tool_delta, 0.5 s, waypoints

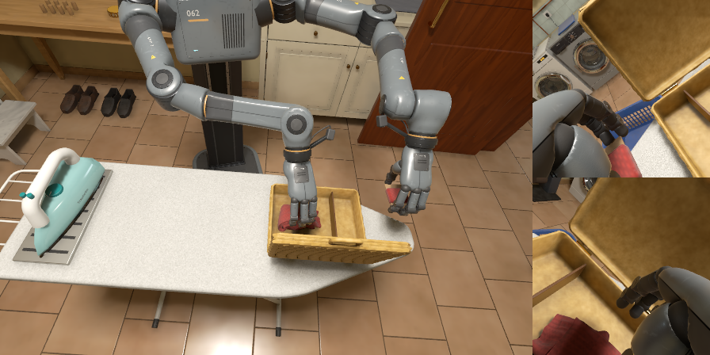R 125 623 358, 0 100 0, 14 0 -99, 80, tips 17 -1 124, 28 95 125, 6 95 125, -17 95 121. L 351 572 364, -1 100 0, 3 0 100, 66, tips 16 -3 124, 27 -85 125, 6 -86 124, -16 -85 121. Base. Camera 1607, 4 81 58, 100 -5 0

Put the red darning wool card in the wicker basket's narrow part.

R396455470501499513499t500500500i500500500m500500500r500500500 L550498520500500500486t501486501i500506500m500507500r500501500 B500500500
